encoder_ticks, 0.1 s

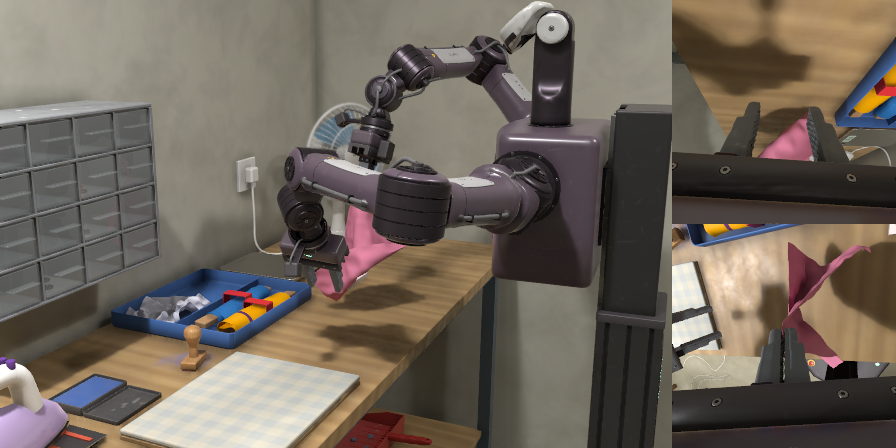R joints 136 30 -104 112 -63 34 8, 426 -1 1084, 13 30 -94, -8 -95 -31, 2. L joints 125 77 -120 122 -60 30 51, 416 200 955, 5 -57 -82, 100 0 7, 43. Torso joints 648. Base. Camera -156 1450 1405, 39 -89 -24, -92 -40 -1
3595,2390,869,3322,1337,2433,2145,2,3472,2926,684,3432,1361,2392,2630,43,648,0,0,2048

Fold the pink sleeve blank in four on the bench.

3606,2379,856,3314,1340,2449,2036,0,3472,2926,684,3432,1361,2392,2630,43,648,0,0,2048
